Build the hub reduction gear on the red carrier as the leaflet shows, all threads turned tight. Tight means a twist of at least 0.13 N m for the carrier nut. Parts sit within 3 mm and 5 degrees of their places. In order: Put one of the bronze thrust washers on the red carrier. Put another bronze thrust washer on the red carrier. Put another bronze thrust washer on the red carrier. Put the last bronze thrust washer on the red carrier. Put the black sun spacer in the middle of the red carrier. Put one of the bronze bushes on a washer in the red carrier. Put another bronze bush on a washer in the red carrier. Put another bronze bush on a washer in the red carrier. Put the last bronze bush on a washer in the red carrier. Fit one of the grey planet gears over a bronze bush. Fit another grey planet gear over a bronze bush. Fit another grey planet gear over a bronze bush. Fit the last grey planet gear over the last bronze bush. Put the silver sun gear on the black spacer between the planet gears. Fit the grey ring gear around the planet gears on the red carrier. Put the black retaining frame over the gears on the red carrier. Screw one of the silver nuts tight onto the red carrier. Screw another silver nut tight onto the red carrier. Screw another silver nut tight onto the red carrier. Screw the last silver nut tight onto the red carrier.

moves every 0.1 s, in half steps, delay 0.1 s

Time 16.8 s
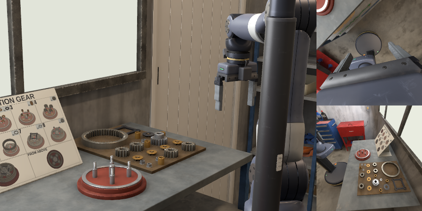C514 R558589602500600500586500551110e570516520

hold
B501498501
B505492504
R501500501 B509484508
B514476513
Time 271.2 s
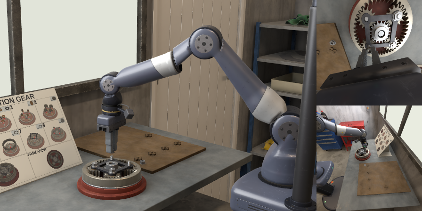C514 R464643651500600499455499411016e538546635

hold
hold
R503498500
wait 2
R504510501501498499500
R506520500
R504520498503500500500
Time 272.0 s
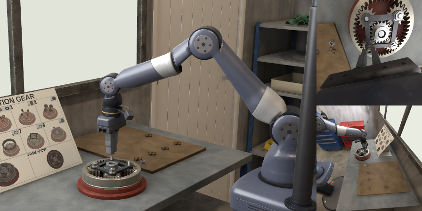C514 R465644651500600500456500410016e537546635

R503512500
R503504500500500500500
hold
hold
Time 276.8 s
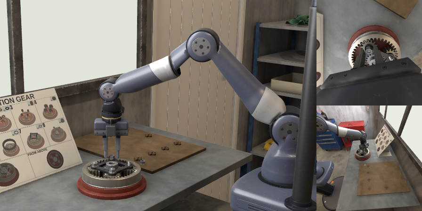C514 R465647651501600501597499524027e536547634

R503498500500384500500
R503498500500382500500
R503498500499382499500
R501498501499384499500
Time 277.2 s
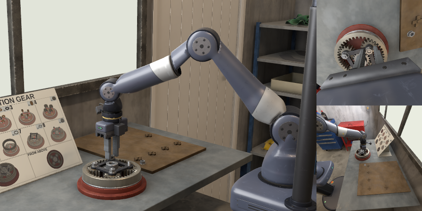C514 R465647651501600501542499591027e536547634

R501498501500384500500
R503498500500384500500
R503498500500384500500
R503498500500384500500
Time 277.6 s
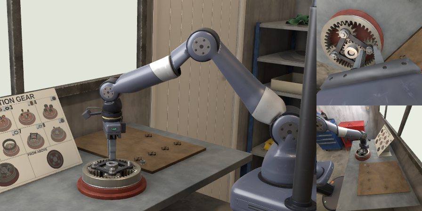C514 R465647651500600501457499590027e536547635

R503498500500384500500
R503498500500382500500
R503498500500382500500
R503498500500382500500
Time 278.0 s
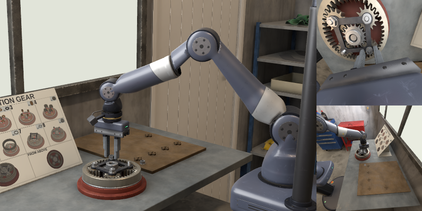C514 R465647651500600501403500523027e536547635

R503498500500384500500
R501498501500392500473
R501498501500434500500
R504498501500476500500
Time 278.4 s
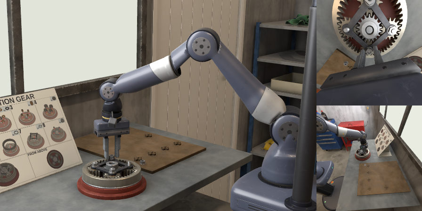C514 R465647651500600501412501453017e536547635

hold
hold
hold
R503498500500550500500
R503498500500598500500
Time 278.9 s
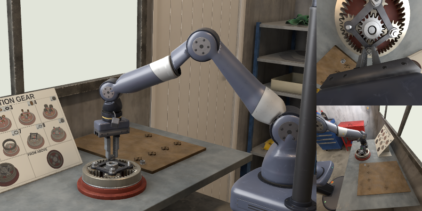C514 R465647651500600501411501455016e536547635

R503498500500612500500
R503498500500614500500
R503498500501616501500
R503498500501616501500
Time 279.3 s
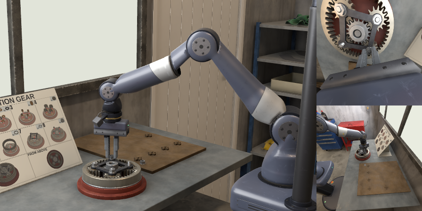C514 R465647651501600501408500538016e536547635

R503498500501616501500
R503498500501614501500
R503498500501614501500
R503498500500616503500
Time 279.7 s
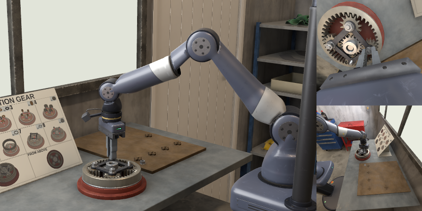C514 R465647651501600501470499595016e536547634

R503498500500616503500
R503498500501616501500
R503498500500614500500
R503498500501616501500
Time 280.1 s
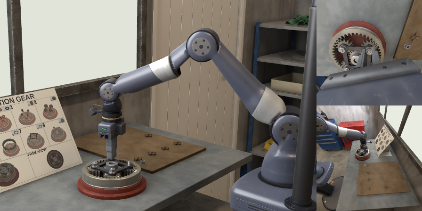C514 R465647651501600501554499584016e536547635

R503498500501616501500
R503498500501616501500
R503498500500616503500
R503498500500616503500
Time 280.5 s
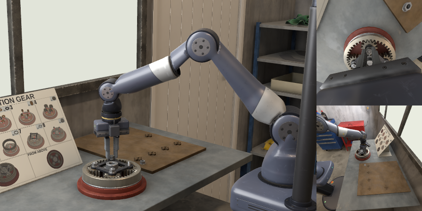C514 R465647651501600501599499513016e536547635

R503498500500614500500
R503498500500614500500
R503498500501614501500
R503498500501616501500
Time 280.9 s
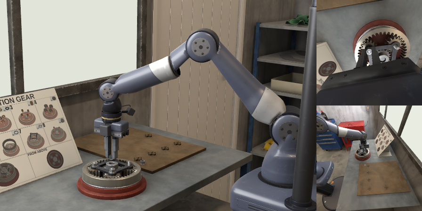C514 R465647651501600501574499432016e536548635

R503498500501614501500
R503498500501608501500
R503498500501568501500
hold
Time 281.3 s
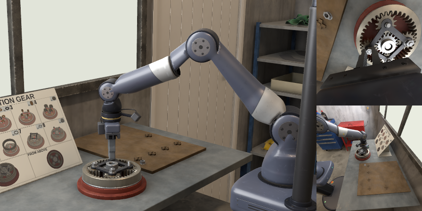C514 R465647651501600500503500400016e536548635

hold
hold
R503498500500490500511
R503498500500476500500
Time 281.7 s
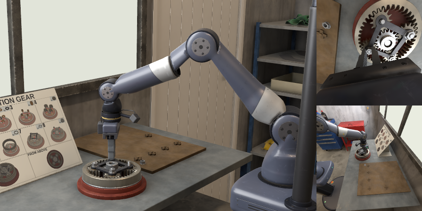C514 R465647651501600500500500400018e536548635

R503498500501456501500
R503498500500436500500
R504496501500412500500
R503498503500394500500
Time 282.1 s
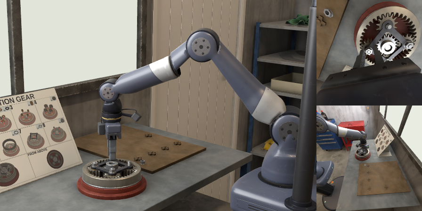C514 R465647651501600501538500408027e536547635

R501498501500384500500
R503498500499382499500
R503498500499384499500
R503498500500384500500
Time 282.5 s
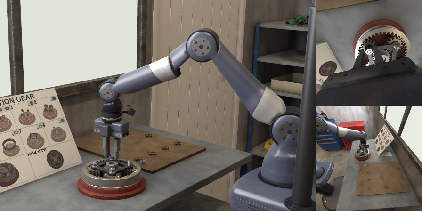C514 R465647651501600501595499469027e536547635

R503498500500382500500
R503498500500382500500
R501498501499382499500
R501498501499384499500
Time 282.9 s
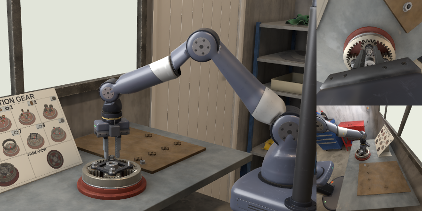C514 R465647651501600501583499555027e536547634

R504498501500386500500
R504498501500382500500
R503498500500382500500
R501498501500384500500
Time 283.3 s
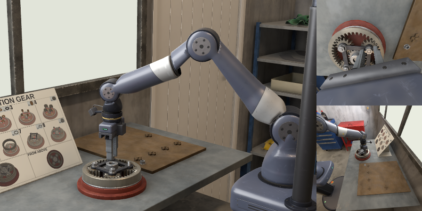C514 R465647651500600501510499599027e536547634

R503498500500384500500
R503498500500384500500
R503498500500384500500
R501498501500382500500
